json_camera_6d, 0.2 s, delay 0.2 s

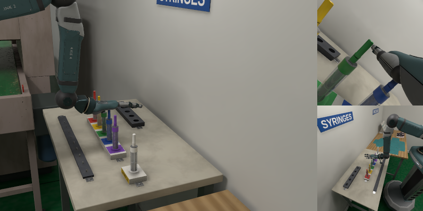R -156 70 1285, 40 78 48, 83 -54 17, 27, tips 56 104 74, 26 139 103, 4 153 102. Base. Camera 597, 3 -94 -34
{"arm": {"position": [-0.156, 0.070, 1.285], "rotation": [-0.394, -0.331, 0.858, 0.826, -0.537, 0.172], "gripper": 0.027, "thumb": [0.056, 0.104, 0.074], "index": [0.026, 0.139, 0.103], "middle": [0.004, 0.153, 0.102]}, "base": [0.000, 0.000, 0.000]}

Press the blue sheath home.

{"arm": {"position": [-0.157, 0.082, 1.289], "rotation": [-0.395, -0.332, 0.857, 0.826, -0.536, 0.173], "gripper": 0.028, "thumb": [0.057, 0.104, 0.074], "index": [0.027, 0.144, 0.097], "middle": [0.004, 0.153, 0.102]}, "base": [0.000, 0.000, 0.000]}
